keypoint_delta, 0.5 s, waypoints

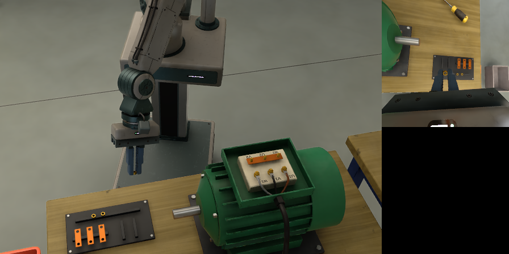R -120 916 688, -4 88 -47, -92 -22 -34, 10. Camera 1128, 2 74 67, 100 -3 0

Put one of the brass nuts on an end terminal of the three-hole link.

R623406511517489485541490481
